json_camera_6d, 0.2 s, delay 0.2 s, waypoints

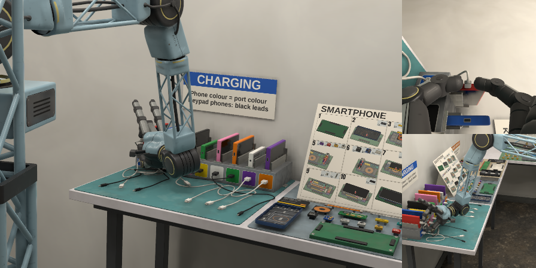R -199 21 1846, -52 -21 83, 8 -98 -20, 17, tips 0 -22 159, 30 124 157, 0 18 160, -30 124 157. Camera 495, 5 -98 -20
{"arm": {"position": [-0.199, 0.021, 1.846], "rotation": [-0.850, 0.040, -0.525, 0.079, -0.976, -0.202], "gripper": 0.017, "thumb": [0.000, -0.022, 0.159], "index": [0.030, 0.124, 0.157], "middle": [0.000, 0.018, 0.160], "ring": [-0.030, 0.124, 0.157]}}

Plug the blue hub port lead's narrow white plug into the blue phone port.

{"arm": {"position": [-0.183, 0.027, 1.817], "rotation": [-0.845, 0.042, -0.533, 0.079, -0.976, -0.202], "gripper": 0.014, "thumb": [0.000, -0.020, 0.158], "index": [0.030, 0.125, 0.157], "middle": [0.000, 0.018, 0.161], "ring": [-0.030, 0.125, 0.157]}}
